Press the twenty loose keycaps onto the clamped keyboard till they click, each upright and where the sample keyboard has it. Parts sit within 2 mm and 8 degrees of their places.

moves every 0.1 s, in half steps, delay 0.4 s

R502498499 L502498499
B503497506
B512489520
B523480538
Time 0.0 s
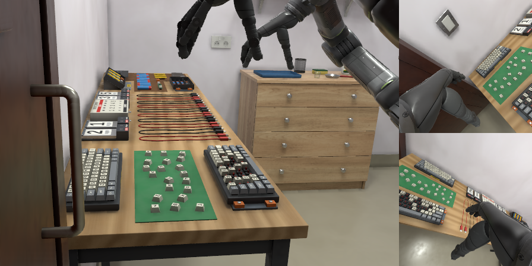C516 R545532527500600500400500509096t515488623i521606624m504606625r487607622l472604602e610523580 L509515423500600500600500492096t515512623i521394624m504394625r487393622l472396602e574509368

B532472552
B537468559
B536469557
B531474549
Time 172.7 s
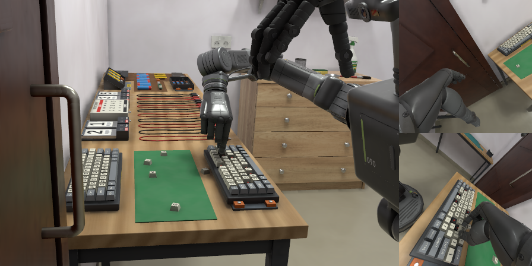C516 R516581497500600500510500400003t515532625i516557626m507544568r490541560l479541554e552538586 L533515381500600500599500517096t515512623i521394624m504394625r487393622l472396602e601518347

Rt501507498i501496499m500500499r500501499
Rt501504499i501497499r500500499
R502502499t500501500i500499500m500500501r500499500
R503504496500498500500t500499500i499500500m500500501r500500501
R503504496t500498500i500501500
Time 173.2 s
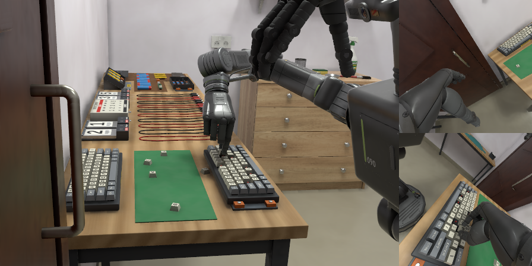C516 R517581497500600500512500401003t515532625i516557626m507544568r490541560l479541554e552538586 L533514381500600500599500517096t515512623i521394624m504394625r487393622l472396602e601518347

Rt500497500i500501499
Rt500497500i500503500
Rt500495500i499509500m500500501r500499501l500500501
Ri499510500m500500502r500499503l500499503
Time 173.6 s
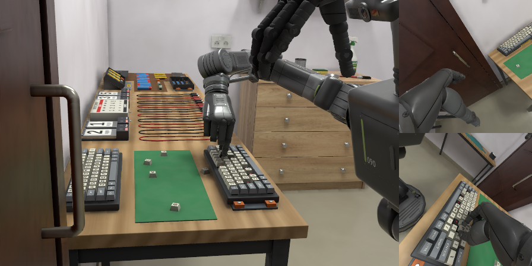C516 R517582497500600500513500401005t515531625i516558626m507544568r490541560l479541554e552538586 L533514381500600500599500517096t515512623i521394624m504394625r487393622l472396602e601518347

Ri499509499m500499503r500499503l500499504
Rt500500499i499506499m500499503l501499503
Ri499501500m500500502r500500502l500500502
R502496504501500502500i500497501m500500502
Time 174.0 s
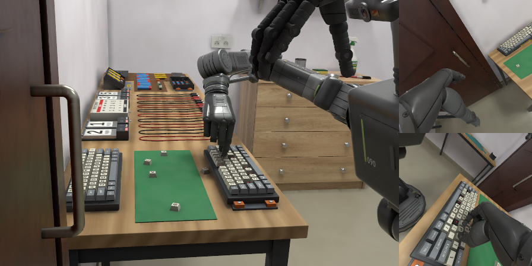C516 R517582497500600500513500401012t515526625i516562626m507544569r491541561l479540555e552539585 L533514381500600500599500517096t515512623i521394624m504394625r487393622l472396602e601518347

R499488512505500502500t500501500r500500502l500500501
R497484520510500502500t500502501m499501502
R494488523513500502500
R495496521513500502500t500502500
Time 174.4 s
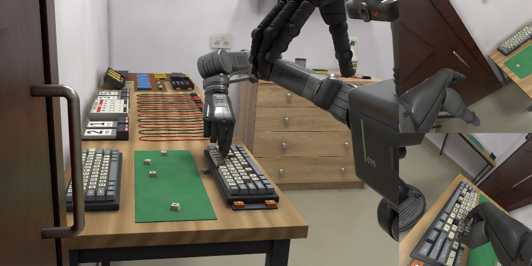C516 R517582497500600500513500401015t515526624i515569625m507543572r491540565l479539558e552539585 L533515381500600500599500517096t515512623i521394624m504394625r487393622l472396602e601518347

R498506513510500502500
R501516506
R503526501
R504532503
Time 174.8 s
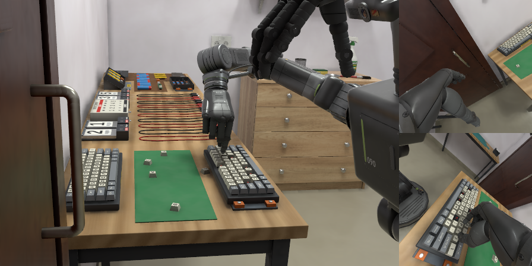C516 R516580501499600507513507401012t515527625i515566626m506544574r491540566l479539559e552537585 L533514381500600500599500517096t515512623i521394624m504394625r487393622l472396602e601518347

Ri500501500
R502524508
R500508509i500505501e503494501
R503490510i499506502
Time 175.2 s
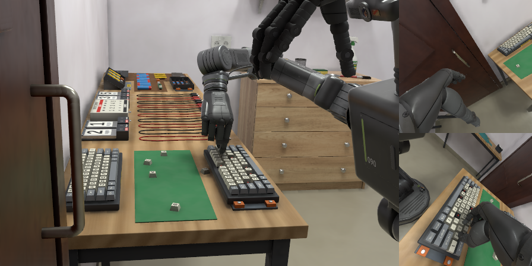C516 R516582501498600509512509401010t515529624i515563625m506544574r491540566l479539559e552537585 L533514381500600500599500517096t515512623i521394624m504394625r487393622l472396602e601518347

R502476508i499505502
R504466503
R504474500i500499500
hold
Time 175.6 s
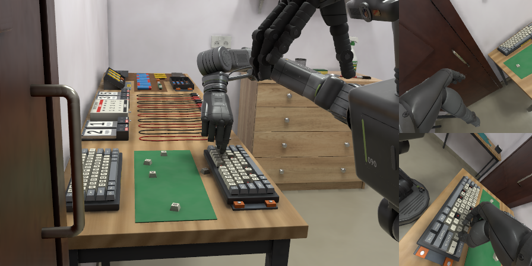C516 R515582501498600509512509401011t515529624i516564624m506544575r491540566l479539559e552537585 L533515380500600500599500517096t515512623i521394624m504394625r487393622l472396602e601519346

hold
Ri500499500
R501498502
hold
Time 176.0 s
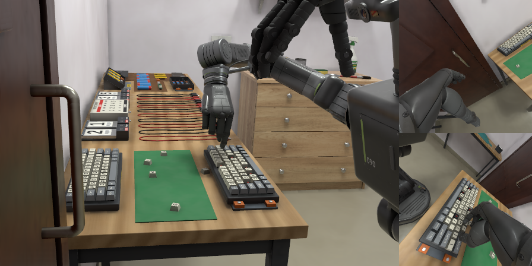C516 R516578502498599510513510401012t515529624i515567626m506544575r491540566l479539559e552535585 L533514381500600500599500517096t515512623i521394624m504394625r487393622l472396602e601518347

R495498491499496498500i500498499
R474498464497484490500t500505499i500494498m500500498r499500499l500500499
R456502440492470481500t500499500i500499500m501500500r499500500l500500501
R450508432492464477500t500503500i500497500m500500499r500500499l500500499e420502407
R458514443493466479500t500503500m500500497r500500497l500500498
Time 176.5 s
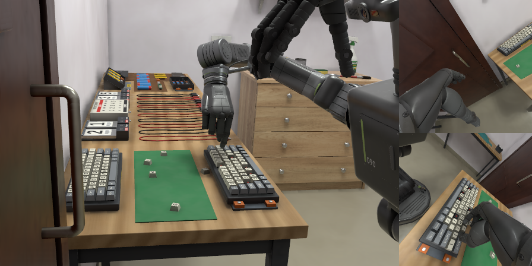C516 R516578502498599510513510401011t515529624i515566626m506544575r491540566l479539559e552535585 L533514381500600500599500517096t515512623i521394624m504394625r487393622l472396602e601518347

R475518466495476487500t500499500i500501500m500500499r500500499l501500500
R490526485497486495500t500498500m500500502r500500502l500500501
R499534498m500500502r500500502
R503536501m500500501l500500501
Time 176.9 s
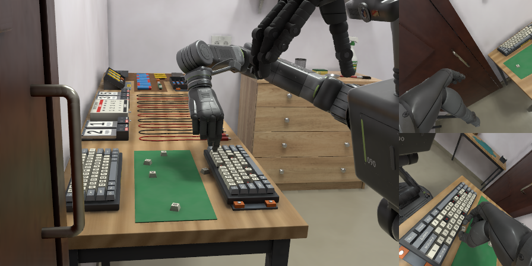C516 R509578492508599507530504405008t515530624i515563625m506544574r490540566l478539559e541535572 L533515381500600500599500517096t515512623i521394624m504394625r487393622l472396602e601518347

R501524502
R501508502
hold
hold
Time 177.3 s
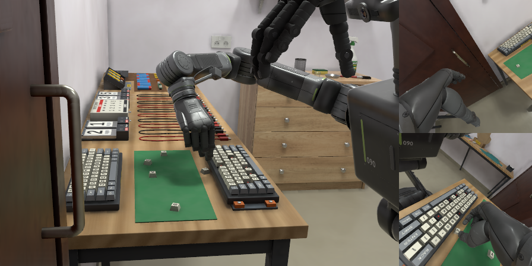C516 R505584487513599506541500409009t515530624i516563625m506544574r490540566l478539559e535539564 L533514381500600500599500517096t515512623i521394624m504394625r487393622l472396602e601518346

hold
R501516502
R501530502499502498500t500504500i500496500
R501526502
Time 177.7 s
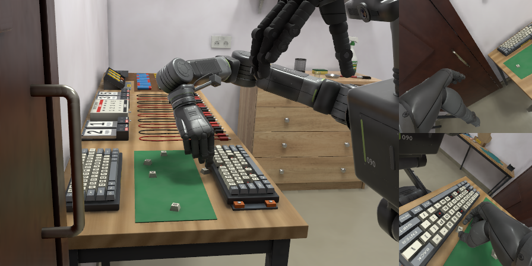C516 R505587487513599506541500409009t515530624i516563625m506544574r490540566l478539560e534540565 L533514381500600500599500517096t515512623i521394624m504394625r487393622l472396602e601518346

R503510501i500496500
Rt500503500i501496500
Rt500501499i500498499
R501500502t501504499i501497499m500500498r500501498l500500498
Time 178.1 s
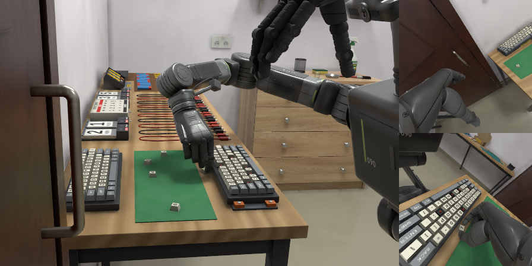C516 R505591487514599506540500408006t515532624i516562625m506544574r490540566l478539560e534542565 L533515381500600500599500517096t515512623i521394624m504394625r487393622l472396602e601518346

Ri500497499m500500497r500500497
Rt500505499i500496499m500500497r500500497l501500497
R503496501m500500497r500500497
R501486502t500504499m500500497l501501498e501488497
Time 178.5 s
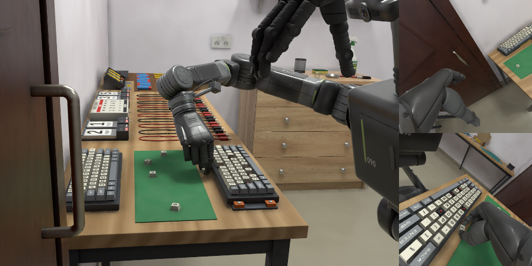C516 R505591487514599506540500408004t515533624i516559625m506544574r490540566l478539559e534543565 L533514381500600500599500517096t515512623i521394624m504394625r487393622l472396602e601518347

R500474500m500500497r500501498l500501498
R498460501
R500454500500502500500
R500454500500512500500
